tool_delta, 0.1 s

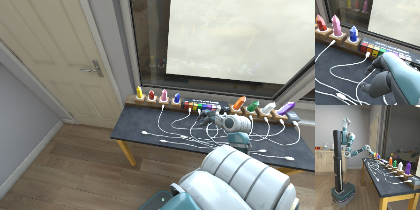R 238 559 367, -43 90 8, 18 0 98, 9, tips 16 30 124, 16 64 126, 6 44 74, -10 40 66, -22 39 60. Base. Head -35 48. Camera 694, 0 74 67, 100 0 0

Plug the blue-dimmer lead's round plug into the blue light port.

R501501500500500500501t500500500i500499500m500500500r500500500l500500499 B526526500
